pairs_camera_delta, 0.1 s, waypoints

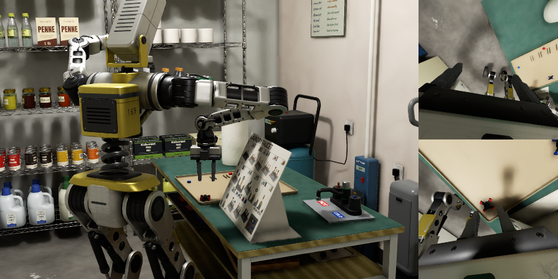R -10 143 1851, 2 98 19, 99 1 -14, 40. L -308 -252 2220, 2 98 19, 91 6 -41, 110. Base. Camera 581, -2 -98 -19

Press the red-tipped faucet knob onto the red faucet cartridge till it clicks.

R: position x=-5 y=+28 z=-5 rotation rx=+0.0 ry=-5.6 rz=-1.0 | L: position x=+0 y=+0 z=-1 rotation rx=+0.0 ry=+0.1 rz=+0.0 | base forward=+0 left=+0 turn_left=+0.0
